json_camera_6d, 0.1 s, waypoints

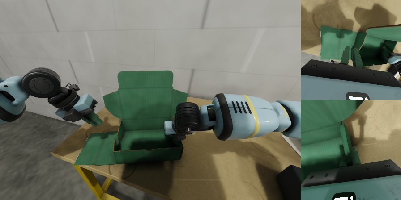R 109 162 492, -2 53 85, 100 -4 5, 9. L -215 91 416, 35 67 66, 93 -33 -15, 12. Base. Camera 1199, 0 -86 -52
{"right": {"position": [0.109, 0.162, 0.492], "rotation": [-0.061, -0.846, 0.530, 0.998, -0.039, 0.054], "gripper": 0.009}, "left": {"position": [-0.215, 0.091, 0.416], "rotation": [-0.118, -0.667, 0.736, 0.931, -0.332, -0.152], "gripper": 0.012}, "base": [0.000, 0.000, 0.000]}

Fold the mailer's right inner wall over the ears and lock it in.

{"right": {"position": [0.112, 0.165, 0.494], "rotation": [-0.011, -0.847, 0.531, 0.994, 0.048, 0.097], "gripper": 0.000}, "left": {"position": [-0.288, 0.128, 0.392], "rotation": [-0.092, -0.569, 0.817, 0.756, -0.574, -0.315], "gripper": 0.012}, "base": [0.000, 0.000, 0.000]}
